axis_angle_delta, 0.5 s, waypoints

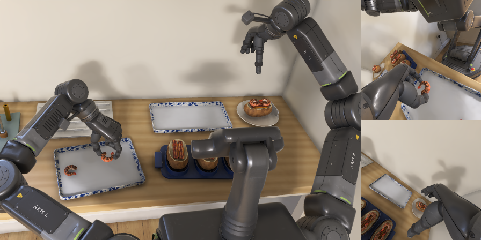R 560 -201 1227, 0 0 -100, 100 0 0, 96, tips 15 -12 123, 21 106 124, 4 106 125, -13 107 122, -28 104 102. L 472 234 952, 0 0 -100, 37 93 0, 21, tips 15 -22 124, 15 -71 125, 6 -45 63, -10 -43 56, -22 -41 51. Base. Camera -295 252 1732, 74 -22 -63, -20 -97 11

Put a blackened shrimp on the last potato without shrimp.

right position: 0.0 0.0 0.0; rotation: 0.86 -0.50 -0.03 0.1
left position: 0.6 -12.9 2.0; rotation: -0.06 -0.02 1.00 6.7; gripper: 0.5; thumb: 0.0 -0.7 -0.1; index: 0.1 0.7 -0.2; middle: 0.0 0.1 0.0; ring: 0.0 0.0 0.0; little: 0.0 0.0 0.0
base: 0.1 0.0 0.0
